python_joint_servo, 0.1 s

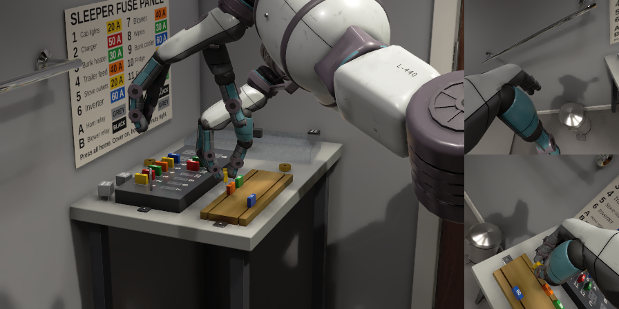R joints 18 32 -10 111 26 -76 16, 632 -305 909, 1 0 -100, 100 7 1, 2, tips 22 47 153, 34 70 154, 9 69 155. L joints 68 28 -61 109 34 -95 63, 681 5 1100, 0 0 -100, -100 0 0, 119, tips 21 13 152, 30 -130 154, 6 -130 154. Torso joints 568. Base. Camera 625 1117 1408, 0 -95 -31, -100 1 -1
right.servo_j([0.311, 0.562, -0.174, 1.934, 0.452, -1.333, 0.271])
right.gripper.move(0.002)
right.move_thumb(0.022, 0.047, 0.153)
right.move_index(0.034, 0.070, 0.154)
right.move_middle(0.009, 0.069, 0.155)
left.servo_j([1.180, 0.490, -1.068, 1.900, 0.598, -1.658, 1.091])
left.gripper.move(0.119)
left.move_thumb(0.021, 0.013, 0.152)
left.move_index(0.030, -0.130, 0.154)
left.move_middle(0.006, -0.130, 0.154)
torso.move(0.568)
base.move(0.000, 0.000, 0.000)

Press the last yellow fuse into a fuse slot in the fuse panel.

right.servo_j([0.340, 0.633, -0.166, 1.862, 0.652, -1.250, 0.072])
right.gripper.move(0.000)
right.move_thumb(0.025, 0.071, 0.143)
right.move_index(0.031, 0.059, 0.150)
right.move_middle(0.008, 0.056, 0.149)
